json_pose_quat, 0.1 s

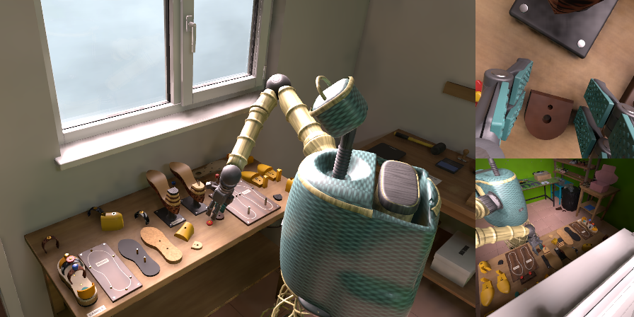R 536 -215 25, 28 -8 -96, -25 -97 0, 54. Base. Camera 54 1133 1151, 24 -83 -51, -94 -32 7
{"arm": {"position": [0.536, -0.215, 0.025], "rotation": [0.021, 0.981, -0.126, 0.146], "gripper": 0.054}, "base": [0.000, 0.000, 0.000]}

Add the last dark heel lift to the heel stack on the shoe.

{"arm": {"position": [0.536, -0.214, 0.025], "gripper": 0.014}}
